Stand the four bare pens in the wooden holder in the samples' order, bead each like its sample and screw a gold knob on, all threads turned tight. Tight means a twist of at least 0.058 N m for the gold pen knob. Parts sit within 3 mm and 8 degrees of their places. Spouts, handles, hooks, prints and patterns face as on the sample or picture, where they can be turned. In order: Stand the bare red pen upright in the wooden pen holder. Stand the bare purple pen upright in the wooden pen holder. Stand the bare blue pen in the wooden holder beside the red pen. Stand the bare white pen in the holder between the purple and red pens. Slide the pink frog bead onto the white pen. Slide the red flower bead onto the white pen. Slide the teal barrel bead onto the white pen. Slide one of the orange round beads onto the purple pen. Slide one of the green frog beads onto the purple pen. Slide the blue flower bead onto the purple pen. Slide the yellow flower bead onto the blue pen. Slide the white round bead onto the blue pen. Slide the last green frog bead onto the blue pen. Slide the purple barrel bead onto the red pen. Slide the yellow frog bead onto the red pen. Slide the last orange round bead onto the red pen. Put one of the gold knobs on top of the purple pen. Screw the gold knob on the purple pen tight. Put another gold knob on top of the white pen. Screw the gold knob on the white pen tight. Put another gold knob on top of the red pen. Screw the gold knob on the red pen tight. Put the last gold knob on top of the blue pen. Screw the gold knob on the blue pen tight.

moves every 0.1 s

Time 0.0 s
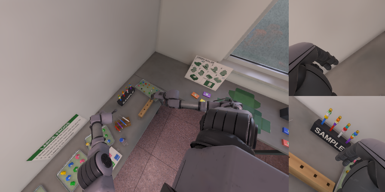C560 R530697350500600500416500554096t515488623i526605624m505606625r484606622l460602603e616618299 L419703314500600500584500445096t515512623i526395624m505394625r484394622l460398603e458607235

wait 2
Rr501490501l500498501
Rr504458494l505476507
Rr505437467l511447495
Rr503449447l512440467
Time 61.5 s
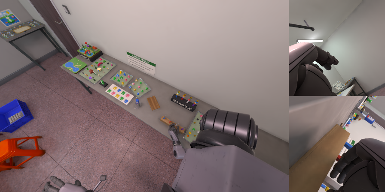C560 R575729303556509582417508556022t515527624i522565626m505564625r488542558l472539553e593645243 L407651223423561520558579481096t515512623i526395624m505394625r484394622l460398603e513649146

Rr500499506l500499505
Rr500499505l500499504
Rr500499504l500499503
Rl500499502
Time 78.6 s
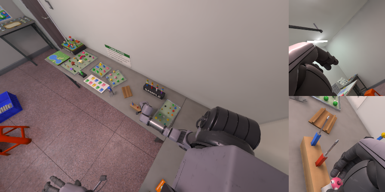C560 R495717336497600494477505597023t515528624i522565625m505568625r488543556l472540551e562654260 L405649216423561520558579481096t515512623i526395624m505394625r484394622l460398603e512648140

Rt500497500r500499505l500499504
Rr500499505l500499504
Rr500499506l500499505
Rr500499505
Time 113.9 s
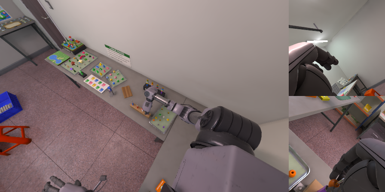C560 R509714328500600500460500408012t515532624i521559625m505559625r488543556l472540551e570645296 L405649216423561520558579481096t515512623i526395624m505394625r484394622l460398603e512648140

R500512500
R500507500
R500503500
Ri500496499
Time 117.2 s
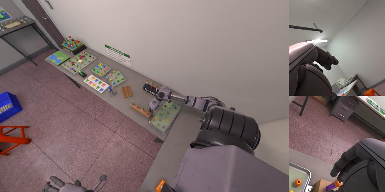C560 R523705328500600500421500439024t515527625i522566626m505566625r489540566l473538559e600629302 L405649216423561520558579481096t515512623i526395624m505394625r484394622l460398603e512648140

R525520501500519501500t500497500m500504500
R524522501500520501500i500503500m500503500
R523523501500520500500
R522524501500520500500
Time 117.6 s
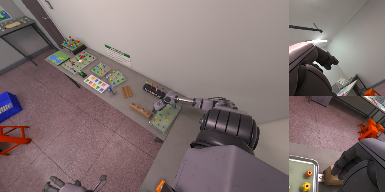C560 R533714329500600500407500464030t515524625i522569626m505569625r489540566l473538559e609624299 L405649216423561520558579481096t515512623i526395624m505394625r484394622l460398603e512648140

R521524500500519500500
R519524500500519500500
R517525500501519500500
R513522500501515500500
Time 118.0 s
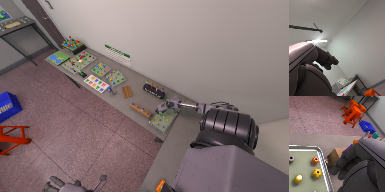C560 R540724329500600500400500490030t515524625i522569626m505569625r489540566l473538559e612625292 L405649216423561520558579481096t515512623i526395624m505394625r484394622l460398603e512648140

R508516500500511500500
R504509501500507500500
hold
hold
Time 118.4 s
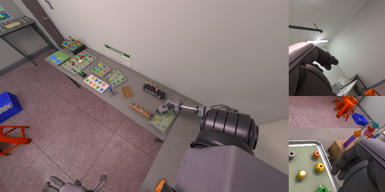C560 R542727329499600500400499498030t515524625i522569626m505569625r489540566l473538559e611628288 L405649216423561520558579481096t515512623i526395624m505394625r484394622l460398603e512648140

hold
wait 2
R500505500
R500510500
R499517500
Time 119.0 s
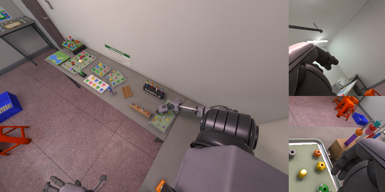C560 R542729329499600500400499498030t515524625i522569626m505569625r489540566l473538559e610629287 L405649216423561520558579481096t515512623i526395624m505394625r484394622l460398603e512648140

R499521500500500499500
R499522500
R499520500
R500514500
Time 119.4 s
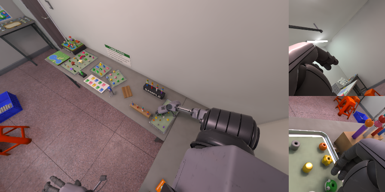C560 R542738329500600500400500498030t515524625i522569626m505569625r489540566l473538559e603635285 L405649216423561520558579481096t515512623i526395624m505394625r484394622l460398603e512648140

R500508500
hold
hold
hold
Rt500505500i500496500m500497500
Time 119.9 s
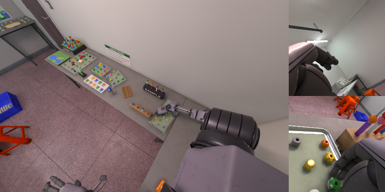C560 R542740329500600500400500498030t515524625i522569626m505569625r489540566l473538559e602636285 L405649216423561520558579481096t515512623i526395624m505394625r484394622l460398603e512648140

Rt500507500i499494500m500495500
Rm500495500
R500501500t500506500i499494500m500495500
Rt500506500i499494500m500495500
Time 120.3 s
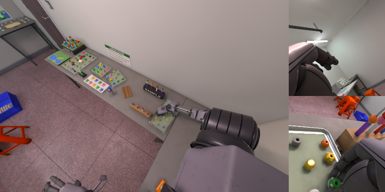C560 R542740329500600500400500498019t515530625i522563626m505564625r489540566l473538559e602636285 L405649216423561520558579481096t515512623i526395624m505394625r484394622l460398603e512648140

Rt500502500i500498500m500499500
Rt500506498i500497499m500498499
Rt500511496i500496498m500496498r500501498l500500498
Rt501514495i500494497m500495497r500500497
Rt501513496r500500497l500500497
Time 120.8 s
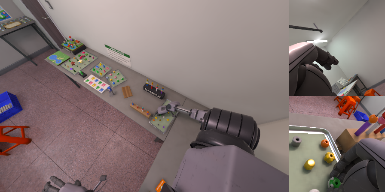C560 R542740329500600500400500498016t515532624i522562625m505563625r489540564l473538558e602636285 L405649216423561520558579481096t515512623i526395624m505394625r484394622l460398603e512648140

Ri499493498m500494498r500500497
Rr500500497l500500498
Rr500500497l500500498
hold
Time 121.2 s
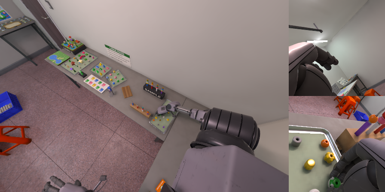C560 R542740329500600500400500498016t515532624i522562625m505563625r489540560l473538555e602636285 L405649216423561520558579481096t515512623i526395624m505394625r484394622l460398603e512648140

Rr500501497l500501498
R500498500
R499493500r500501498l500501498
R498485500500502500500
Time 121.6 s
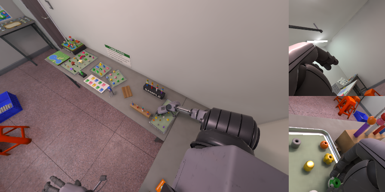C560 R541738329500600500400500499016t515532624i522562625m505563625r488541557l473539553e602636285 L405649216423561520558579481096t515512623i526395624m505394625r484394622l460398603e512648140

R495475500501506500500r500501499l500501498
R491468500500511500500
R486463499500515500500
R481461500500518500500
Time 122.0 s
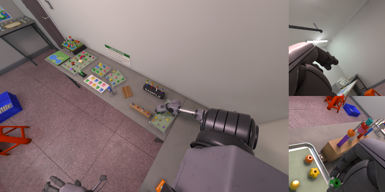C560 R537724329501600500401501515016t515532624i522562625m505563625r488542556l472540551e610631283 L405649216423561520558579481096t515512623i526395624m505394625r484394622l460398603e512648140

R478462499500519500500
R475465499500519501500
R473466499501519501500
R472468500501519500500
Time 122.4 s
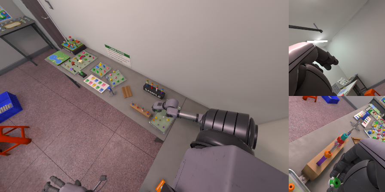C560 R527710329500600500409500541016t515532624i522562625m505563625r488542556l472540551e612631277 L405649216423561520558579481096t515512623i526395624m505394625r484394622l460398603e512648140

R470470500500519500500
R468473500500519500500
R467479499500518500500
R472486499500515500500
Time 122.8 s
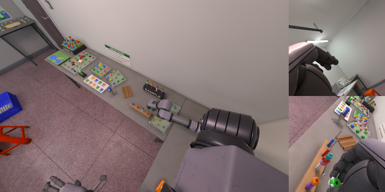C560 R514699329500600500423500564016t515532624i522562625m505563625r488542556l472540551e600641268 L405649216423561520558579481096t515512623i526395624m505394625r484394622l460398603e512648140

R480493500501510500500
R489497500501506500500
R495500500
hold
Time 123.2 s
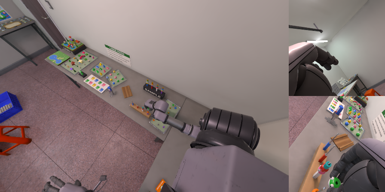C560 R509698329500600501428500570016t515532624i522562625m505563625r488542556l472540551e591646262 L405649216423561520558579481096t515512623i526395624m505394625r484394622l460398603e512648140

hold
hold
R500501499
R500503499
R499506498499499500500
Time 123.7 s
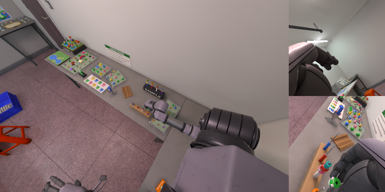C560 R509699329500600501428500570016t515532624i522562625m505563625r488542556l472540551e591646262 L405649216423561520558579481096t515512623i526395624m505394625r484394622l460398603e512648140

R499509497t502512497m500493497r500501499l500501500
R499511498
R499513498
R500516500
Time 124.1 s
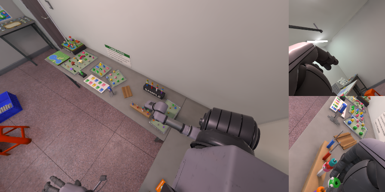C560 R509703328500600500428501569016t516531625i522562625m505562625r488543555l472541551e590647261 L405649216423561520558579481096t515512623i526395624m505394625r484394622l460398603e512648140

R500518500
R500518500
R499517500
R499513500
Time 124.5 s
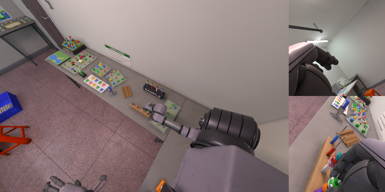C560 R509711328500600500428500569016t516531625i522562625m505562625r488543555l472541551e587648259 L405649216423561520558579481096t515512623i526395624m505394625r484394622l460398603e512648140

R500508500
hold
hold
hold
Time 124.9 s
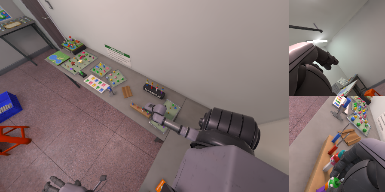C560 R509713328500600500428500569016t516531625i522562625m505562625r488543555l472541551e587648259 L405649216423561520558579481096t515512623i526395624m505394625r484394622l460398603e512648140

R500500500500499500500t500509498i500495499m500496499
Rt500503499i500498499m500499499
Rt500499500i500501500m500501500
hold
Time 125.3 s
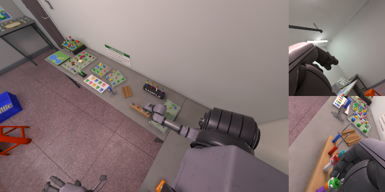C560 R509713328500600500427500568018t515530625i522562625m505564625r488543555l472541551e587648259 L405649216423561520558579481096t515512623i526395624m505394625r484394622l460398603e512648140

Ri500501500m500501500
Rt500499500i500501500m500501500
Rt500497500i500503500m500503500
Rt500495500i500505500m500505500r500499503l500499502
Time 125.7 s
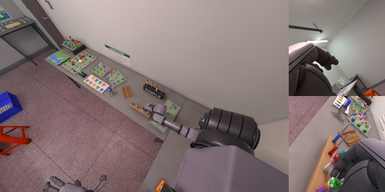C560 R509713328500600500427500568023t515528625i522565625m505566625r488543555l472541551e587648259 L405649216423561520558579481096t515512623i526395624m505394625r484394622l460398603e512648140

Rt500497500m500504500r500497506l501498505
Rm500501500r500498507l501498506
Rr500498506l500498505
R500496500r500500504l500499503
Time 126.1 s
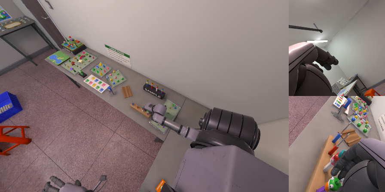C560 R509713328500600500427500568028t515525625i522568625m505568625r489540563l473538558e587648259 L405649216423561520558579481096t515512623i526395624m505394625r484394622l460398603e512648140

R501491500500501500500r500500503l500500502
R506485501500502500500
R511481503500504500500l500500501
R521484506500509500500
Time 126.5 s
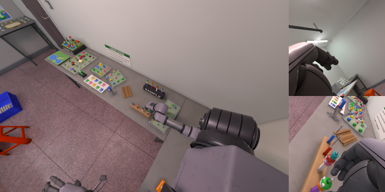C560 R512706328500600500430500572028t515525625i522568625m505568625r489540566l473538559e591647260 L405649216423561520558579481096t515512623i526395624m505394625r484394622l460398603e512648140

R528492508500513500500
R533500509500516500500
R534506510500518500500t500499500i500501500m500501501
R535510510500519500500
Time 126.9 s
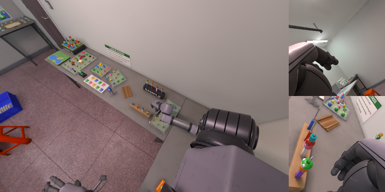C560 R526707332500600499449500586029t515525625i522569625m505569626r489540566l473538559e601641263 L405649216423561520558579481096t515512623i526395624m505394625r484394622l460398603e512648140

R535511510500519500500m500501500
R534512510501519500500
R534512510501519500500
R534513509500519500500
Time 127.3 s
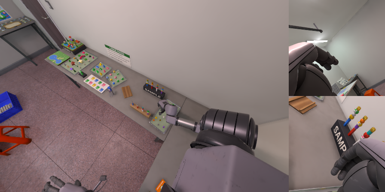C560 R540711336499600500474500597030t515525625i522569625m505569625r489540566l473538559e607637265 L405649216423561520558579481096t515512623i526395624m505394625r484394622l460398603e512648140

R535512510500519499500
R535512510500519499500
R534512510500519500500
R534512509500518500500
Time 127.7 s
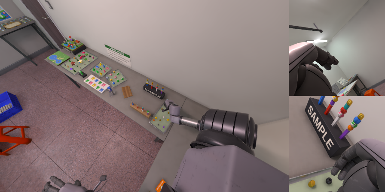C560 R555717340499600500502500600030t515525625i522569625m505569625r489540566l473538559e611633268 L405649216423561520558579481096t515512623i526395624m505394625r484394622l460398603e512648140

R534512509500519499500
R534511510500519499500
R534511510501519500500
R534511510501518500500
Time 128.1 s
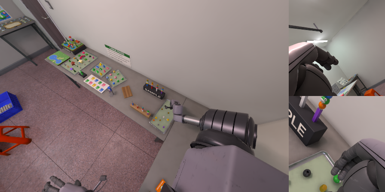C560 R569721344500600500528500596030t515525625i522569625m505569625r489540566l473538559e613631271 L405649216423561520558579481096t515512623i526395624m505394625r484394622l460398603e512648140

R534511509500518500500
R532511509500518499500
R528510508500516499500
R520509506500512500500
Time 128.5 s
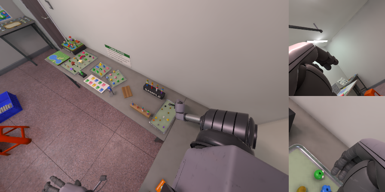C560 R582726348500600500551500586030t515525625i522569625m505569625r489540566l473538559e613631275 L405649216423561520558579481096t515512623i526395624m505394625r484394622l460398603e512648140

R514507504500508500500
hold
R502501500500502499500
hold
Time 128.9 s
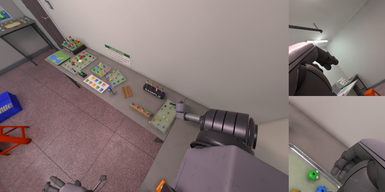C560 R584727349500600500556500583030t515525625i522569625m505569625r489540566l473538559e612631276 L405649216423561520558579481096t515512623i526395624m505394625r484394622l460398603e512648140

R500500500500500500500
R500500500
hold
R499501500
R499504500
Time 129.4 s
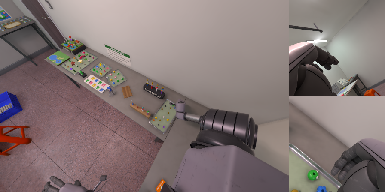C560 R584727349500600500555500583030t515525625i522569625m505569625r489540566l473538559e612631276 L405649216423561520558579481096t515512623i526395624m505394625r484394622l460398603e512648140

R500509500
R500517500
R500522500
R499522500
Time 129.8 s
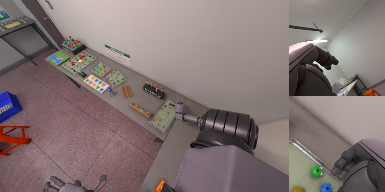C560 R584733349500600500555500583030t515525625i522569625m505569625r489540566l473538559e608635274 L405649216423561520558579481096t515512623i526395624m505394625r484394622l460398603e512648140

R500520500
R500514500
R500508500
R500503500
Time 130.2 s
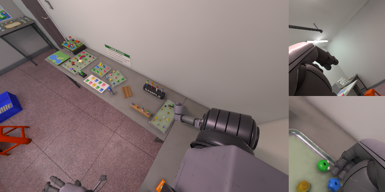C560 R584740349500600500555500583030t515525625i522569625m505569625r489540566l473538559e602639274 L405649216423561520558579481096t515512623i526395624m505394625r484394622l460398603e512648140

hold
hold
Rt500505500i500496500m500497500
Rt500507500i500495500m500495500
Ri499495500m500495500
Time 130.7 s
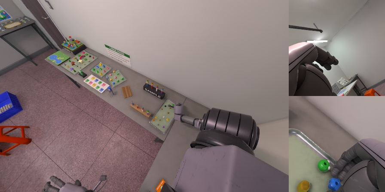C560 R584740349500600500555500583024t515528625i522566625m505567625r489540566l473538559e602639274 L405649216423561520558579481096t515512623i526395624m505394625r484394622l460398603e512648140

Rt500506500i499494500m500495500
Rt500506500i499495500m500495500
Rt500501499i499494500m500497500
Rt500506498i500498499m500499499
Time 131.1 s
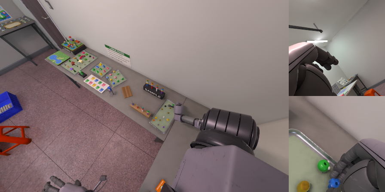C560 R584740349500600500555500583017t515530625i522561626m505562626r489540566l473538559e602639274 L405649216423561520558579481096t515512623i526395624m505394625r484394622l460398603e512648140

Rt501510496i500497498m500497498r500500498l500500498
R500501500t502515496i500496498m500496498r500500497
Rt501510498i500496499m500496499l500500497
Rt501508498m500496498r500500497
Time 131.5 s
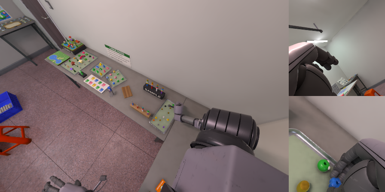C560 R584740349500600500555500583015t515533624i522562625m505563625r489540563l473538557e602639274 L405649216423561520558579481096t515512623i526395624m505394625r484394622l460398603e512648140

Rt501508498m500495498r500500497l500500498
Rl500500498
Rr500501497l500500498
Rt501509497i500495498l500501498
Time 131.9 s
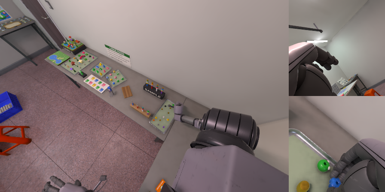C560 R584740349500600500555500583015t515532624i522562626m505563625r489541560l473538555e602639274 L405649216423561520558579481096t515512623i526395624m505394625r484394622l460398603e512648140

R499498500r500501497l500501498
R498494499t501510497l500501498
R492488498500499500500r500501498l500501498
R483482495500497500500
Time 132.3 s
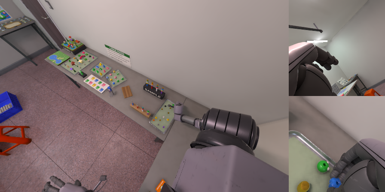C560 R583738348500600500555500584015t515532624i522562625m505563625r488542557l473539552e604638273 L405649216423561520558579481096t515512623i526395624m505394625r484394622l460398603e512648140

R471479492500493500500
R462479489500489500500l500501499
R456479488500486500500t502511497i500494499m500494498
R454479487499484500500t502512497r500501500
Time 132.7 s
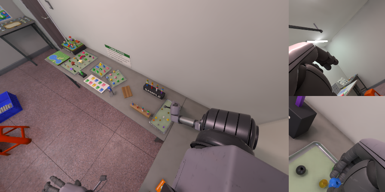C560 R568729344500600500543500590015t515532624i522562625m505563625r488542556l472540551e605638269 L405649216423561520558579481096t515512623i526395624m505394625r484394622l460398603e512648140

R453478487500483500500
R454478487500484500500
R454477487500484500500
R455477488499484501500
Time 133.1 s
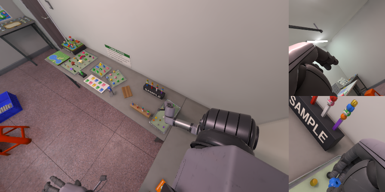C560 R549719339501600500520500598015t515533624i522562626m505563625r488543556l472540551e601641263 L405649216423561520558579481096t515512623i526395624m505394625r484394622l460398603e512648140

R455477488500484501500
R454476487500483500500
R454475487500484500500
R455475488499484500500
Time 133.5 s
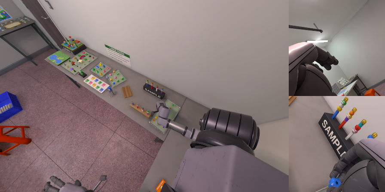C560 R530709334501600500496500600015t515533624i522562626m505563625r488543556l472540551e592646257 L405649216423561520558579481096t515512623i526395624m505394625r484394622l460398603e512648140

R457476488499484501500
R458477488500485501500
R466482490500488500500
R475488493500491500500
